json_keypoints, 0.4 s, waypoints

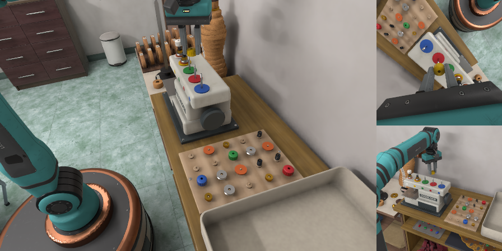R 587 -104 267, 0 -1 -100, -75 67 -1, 25. Camera 300 -634 530, 32 67 -67, 87 -49 -8
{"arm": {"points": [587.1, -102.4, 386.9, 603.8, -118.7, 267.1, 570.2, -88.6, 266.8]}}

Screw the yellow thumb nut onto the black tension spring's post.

{"arm": {"points": [617.8, 3.5, 372.7, 626.8, -1.6, 252.7, 608.5, 7.1, 252.7]}}
